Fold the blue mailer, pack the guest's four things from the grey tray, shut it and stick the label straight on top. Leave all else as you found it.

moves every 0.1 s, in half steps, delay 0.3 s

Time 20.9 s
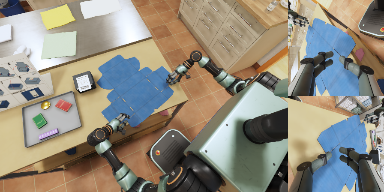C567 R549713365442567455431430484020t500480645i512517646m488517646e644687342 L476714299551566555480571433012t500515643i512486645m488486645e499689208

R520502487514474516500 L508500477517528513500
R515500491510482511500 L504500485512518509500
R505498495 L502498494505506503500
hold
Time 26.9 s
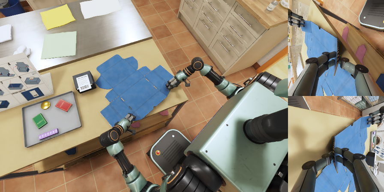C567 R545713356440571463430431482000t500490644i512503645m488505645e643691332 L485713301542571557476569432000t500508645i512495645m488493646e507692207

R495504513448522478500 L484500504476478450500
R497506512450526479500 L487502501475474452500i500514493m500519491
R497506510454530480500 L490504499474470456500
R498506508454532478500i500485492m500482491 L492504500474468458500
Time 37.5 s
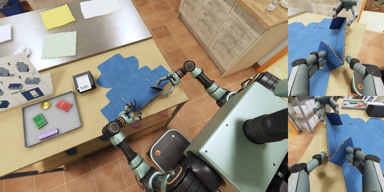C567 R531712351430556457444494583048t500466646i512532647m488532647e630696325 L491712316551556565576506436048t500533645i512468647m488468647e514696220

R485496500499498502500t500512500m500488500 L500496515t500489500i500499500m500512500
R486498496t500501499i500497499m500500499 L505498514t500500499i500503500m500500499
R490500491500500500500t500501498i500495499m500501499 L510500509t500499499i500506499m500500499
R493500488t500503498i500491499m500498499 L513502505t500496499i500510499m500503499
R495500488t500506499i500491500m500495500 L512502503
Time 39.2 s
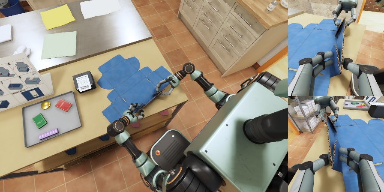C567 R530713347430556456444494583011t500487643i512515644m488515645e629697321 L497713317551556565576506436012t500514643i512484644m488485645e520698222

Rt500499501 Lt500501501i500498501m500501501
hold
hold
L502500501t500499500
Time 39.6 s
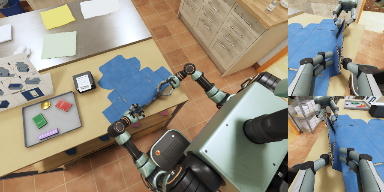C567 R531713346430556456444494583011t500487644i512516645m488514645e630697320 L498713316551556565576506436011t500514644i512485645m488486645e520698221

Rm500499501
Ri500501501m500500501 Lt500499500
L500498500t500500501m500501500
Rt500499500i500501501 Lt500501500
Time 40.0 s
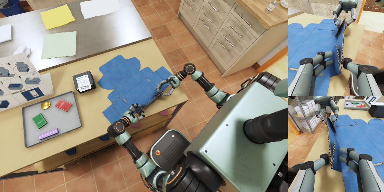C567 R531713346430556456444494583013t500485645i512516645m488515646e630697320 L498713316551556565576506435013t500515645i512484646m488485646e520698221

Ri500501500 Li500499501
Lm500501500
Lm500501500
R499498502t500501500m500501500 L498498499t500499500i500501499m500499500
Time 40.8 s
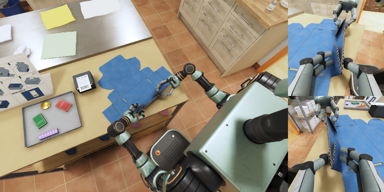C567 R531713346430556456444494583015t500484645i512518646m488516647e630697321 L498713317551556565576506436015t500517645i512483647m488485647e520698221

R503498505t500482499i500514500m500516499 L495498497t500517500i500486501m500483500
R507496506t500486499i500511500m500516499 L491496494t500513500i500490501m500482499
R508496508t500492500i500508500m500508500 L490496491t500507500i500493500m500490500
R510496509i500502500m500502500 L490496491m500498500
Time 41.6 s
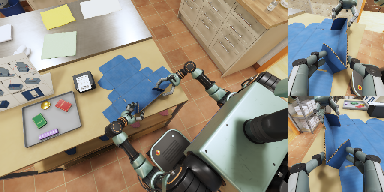C567 R532712350430556456444494583050t500466645i512533646m488534646e631696324 L494712316551556565576506436050t500534646i512468647m488465647e516697220

R549498534503500497500 L460498454497500503500
R558500538503500495500 L455500445495500505500
R546500531 L466500456
R523500514501500498500 L485500479
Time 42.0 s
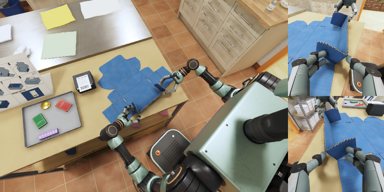C567 R538712355430557457444494582048t500467645i512532646m488532646e639693331 L489712310551557565576505435049t500534646i512468646m488468647e510695214

hold
hold
R499498502499502498500 L499498498496496499500t500499500i500501500m500501500
R503498519486516484500t500509500i500491500m500491500 L478498496481482487500t500490500i500509500m500509500
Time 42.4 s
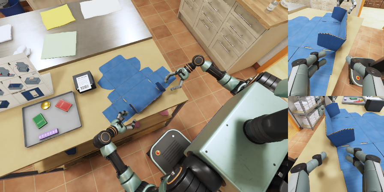C567 R547712361432560457444494582048t500467645i512532646m488532646e650686338 L482712302549560563576506435049t500534646i512468646m488468647e503690205

R508498541471532468500t500512500i500488500m500488500 L457498497465468474500t500488500i500512500m500512500
R508498556463542459500t500512500i500488500m500488500 L445498498457458468500t500488500i500512500m500512500
R508498558464542457500t500503499i500498499m500497499 L443500497455458467500t500493498i500505499m500505499
R508498556464542457500t500511497i500492498m500491498 L443498497455458467500t500497500i500502500m500503500
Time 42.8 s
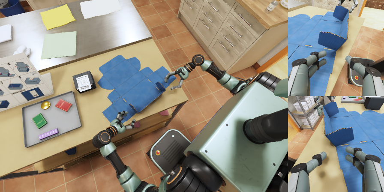C567 R547712363433561458447501585046t500468645i512531646m488531646e649686339 L480712302548561562579499439045t500532646i512469646m488469647e502690205

R509498554464544457500t500502500i500499500m500499500 L445498496455458467500t500494498i500504499m500504499
R510500554464544457500t500510498i500492499m500493499 L445498496453456467500t500488496i500509497m500510497
R510502554464544457500t500497502i500500501m500501501 L446502494454456469500t500499500i500501500m500501500
R512504557468548456500 L442504493455452474500t500504502m500498501
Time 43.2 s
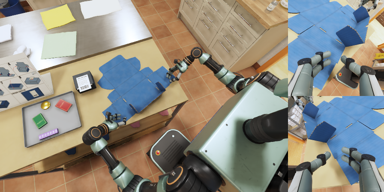C567 R549712375440569459480536591025t500479644i512521646m488520646e643685347 L467713301546569555589464471023t500520645i512480646m488480646e494688212

R512506555474550456500m500503501 L442506491454450480500i500496502
R515508554478550457500 L443508489455450482500
R515508552482548460500 L447508490458452485500
R510504532488530474500 L469504494473468491500
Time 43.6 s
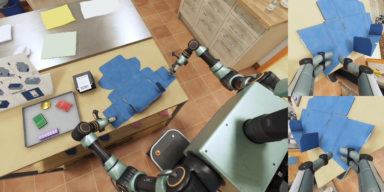C567 R551713387450576459524558578018t500482645i512517646m488517646e634683354 L455713300546576546580442516016t500516644i512483645m488484646e487684221

L488500497
R502498499
R503498497502500501500
L502500499500500500500
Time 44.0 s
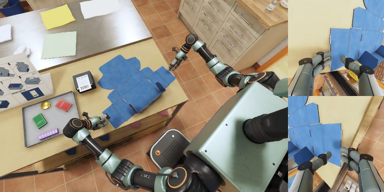C567 R553715397458583462561556556021t500480646i512518646m488519646e627681358 L445715299542583538562444555021t500520646i512481646m488481646e482680228

R499508498 L503508503
R494516498 L503516505
R493520496 L503520505
R493518494 L505518505
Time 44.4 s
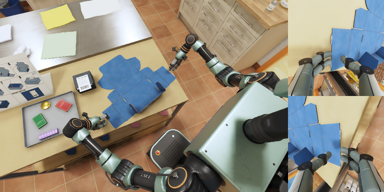C567 R554715397459583462561556556021t500480646i512518646m488519646e627681358 L445716298541583538561444556021t500520646i512481646m488481646e482680228

R492510490 L508510508
R488502489 L512502509
R488498489 L514498510
R488496489 L514498510
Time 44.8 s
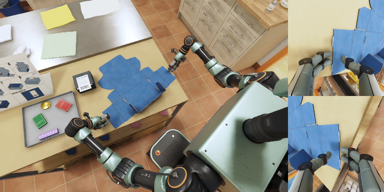C567 R552719397459583462561556556021t500480646i512518646m488519646e625682357 L445720300542583538561444556021t500520646i512481646m488481646e483681230

R494490490 L511492507
R496484493 L507484504
R496480493m500497500 L507480504
R496476493i500496500 L507476504i500504499m500504499
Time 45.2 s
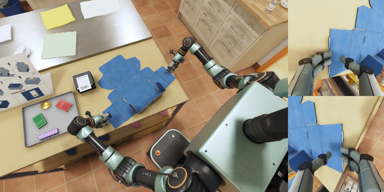C567 R550720395459583463561556556022t500480646i512520646m488520646e624683356 L447720302541583537561444556022t500520646i512480646m488480647e485682231

R496472493i500495499m500495499 L509474504i500505499m500505499
R494472492i500494499m500493499 L509472504i500506499m500506499
R490472489i500493498m500492498 L513472507i500507499m500507499
R487472486i500492498 L513470512i500508499m500508499
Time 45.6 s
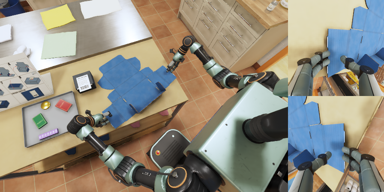C567 R549716394459583463562555556026t500480646i512523647m488523648e624683356 L448717303541583537561445556026t500520646i512477647m488477647e485682231

R486472484i500491498m500491498 L517470515i500508498m500508498
R484474483m500491498 L519474515i500508498m500509498
R482476481i500492498 L521476516i500508498
R478478480m500493498 L522480518m500507498
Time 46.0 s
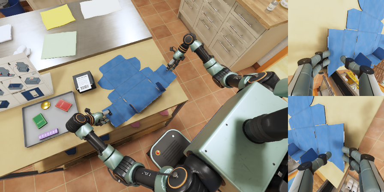C567 R548711393459584463562555556025t500480646i512522647m488522647e623682357 L449711303541584537562445557025t500520646i512478648m488478648e484681232

R479482478 L524482519
R479484478 L524484519
R480486480i500500501m500499501 L524486519i500501500m500501500
R482488483i500501501m500501501 L521488516i500499501m500497501
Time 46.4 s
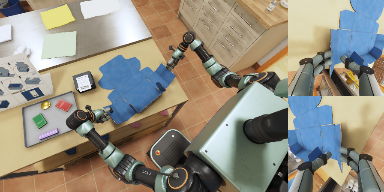C567 R546705391459584463562555556019t500480646i512516646m488516646e621682357 L451705306541584537562445556019t500520646i512484646m488484646e484681234

R502500499i500504501m500504501 L501502498i500496501m500495502
R525516517i500504501m500505501 L479516478i500495501
R533530525i500504501 L471530470
R531534525 L473534470
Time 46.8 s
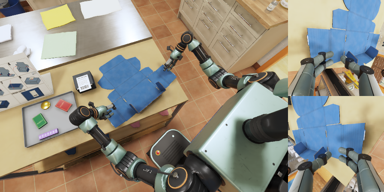C567 R541703387459583462561556556017t500480646i512514646m488514646e617683356 L456703310541583537561444556017t500520646i512486645m488486645e486682237

R531530525 L472530472m500499500
R530520529 L468520473
R516508539 L461506490
R495500550 L450500510
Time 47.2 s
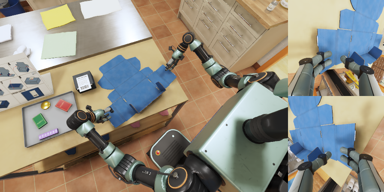C567 R546708392459583462561556556021t500480646i512518647m488518646e622682357 L451708305542583538561444556021t500520646i512482646m488482647e484681233

R465498561 L442498541
R443498568 L438500562
R437500560 L447500569
R445500543 L462500558
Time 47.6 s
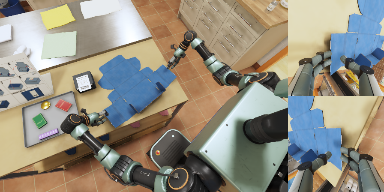C567 R549711400458583462561556556021t500480646i512518647m488519647e621679361 L442711303542583538561444556021t500520646i512481646m488481647e480678234

R451498530 L472498551
R443502506 L500502556
R432510476 L531510564
R423516453 L556516571499500502500
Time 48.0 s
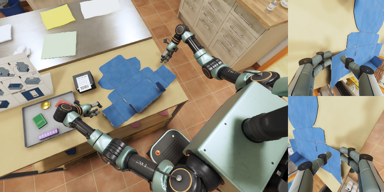C567 R537712413459583461561557555021t500480646i512518647m488519647e604671367 L431712317543582537561443556021t500520646i512481646m488481647e474664251

R423518440 L566516571
R448512455 L550512546
R481504478 L525504517
L506498500
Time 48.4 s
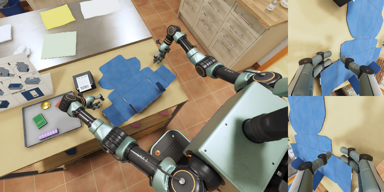C567 R523714410459583462561556556021t500480646i512518647m488519647e592668366 L435714330542583537561444556021t500520646i512481646m488481647e475659261

hold
hold
hold
R500514494 L505506497
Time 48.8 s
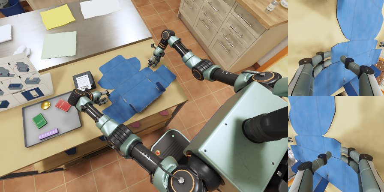C567 R516716404459583462561556556021t500480646i512518647m488519647e588669362 L441716337542583537562444556021t500520646i512481646m488481647e479661264

R496528491 L509514498
R493524486 L511520499
R491506487 L510516501
R489498487 L512510503
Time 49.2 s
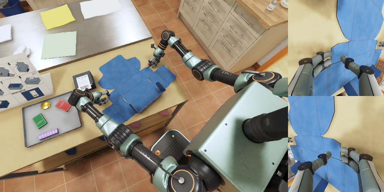C567 R516718404459583462561556556021t500480646i512518647m488519647e588670362 L441717337542583537561444556021t500520646i512481646m488481647e479661264

R491496487 L513500505
R494490490 L514498508
R500484494 L514496508
R497476495 L513490507
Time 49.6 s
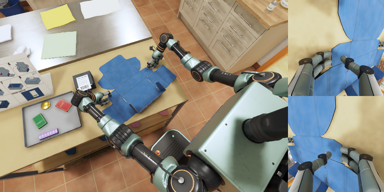C567 R514720402459583462561556556021t500480646i512519647m488519647e587670360 L443720337542583537562444556021t500520646i512481646m488482647e480662265

R496472493 L511482505
R492468490i500496499m500496499 L512472503m500503499
R490464485 L513464505i500504499m500504499
R484460481i500495498m500495499 L518458509i500505499m500505499
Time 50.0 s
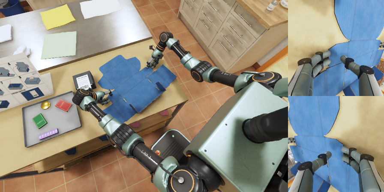C567 R513717401459583463562555556025t500480646i512522647m488522647e587671360 L444719339541583537562445556025t500520646i512478647m488478647e481663265

R479462478i500494498m500494499 L523454516i500507499m500506499
R476466473i500494498m500494499 L529456522m500507498
R473472470i500495499m500494499 L536460528i500508499m500508498
R469478469i500499500 L541470533i500507499
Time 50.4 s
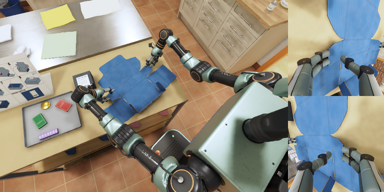C567 R511709400459584463562555556024t500480646i512521647m488521647e586670360 L446711340541584537562445556026t500520646i512477647m488477647e482664265

R474484474i500502501 L536478530
R505494503m500500501 L501492498i500501500
R542506536i500503501m500502501 L462504463i500498501m500498501
R558528548m500503501 L448528447i500496501m500496501
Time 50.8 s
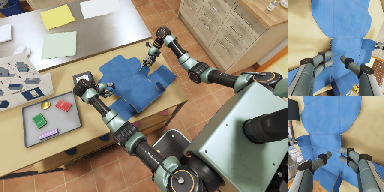C567 R506703394459583463561555556018t500480646i512515645m488515645e582670358 L452703346541583537562445556017t500520646i512486645m488485645e485665268

R550552538 L456552453i500496501
R533570523m500502500 L473570468
R517572513498500501500m500502500 L486570484502498499500i500498500
R493542494491500512500m500501500 L509542506511498488500
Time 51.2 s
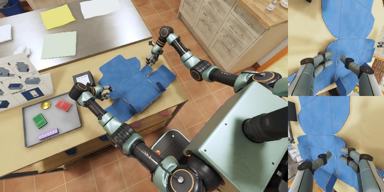C567 R513707401459583462561556556020t500480646i512519646m488517646e586670360 L445707339542583537561444556019t500520646i512484646m488483646e482664266

R475508477481500524500 L525510521522498479500
R468492473474504535500 L530492529532496473500
R472488480475508539500 L522488525536494472500
R486490490485508527500 L511490513525494482500
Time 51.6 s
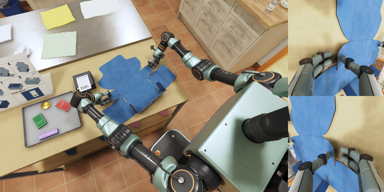C567 R514719402454578458558562553021t500480646i512519647m488519647e588669362 L444719338546578542557438553021t500520646i512481647m488482646e479662264

hold
hold
hold
hold
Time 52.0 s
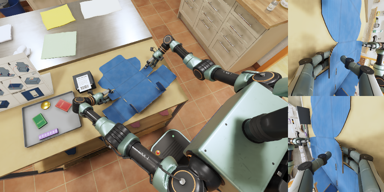C567 R509717399438560450544580541022t500480646i512519647m488519647e590670363 L447717344556560557545420541021t500520646i512481647m488482646e476657265

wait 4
Rt500505500i500495500m500495500 Lt500494500i500505500m500504500
hold
Rt500506500i500495500m500495500 Lt500494500i500505500m500504500
R501496496t500506500i500495500m500495500 Lt500494500i500505500m500504500
Rt500505500i500495500m500495500 Lt500494500i500505500m500504500
